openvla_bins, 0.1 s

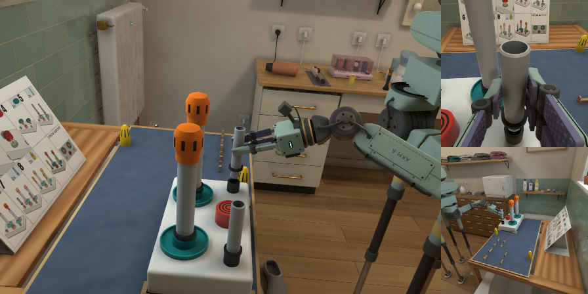R 48 2 884, -95 22 24, 12 -45 88, 24. Base. Camera 603, 8 -89 -46

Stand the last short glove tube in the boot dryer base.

128 128 128 128 128 128 40 128 128 128
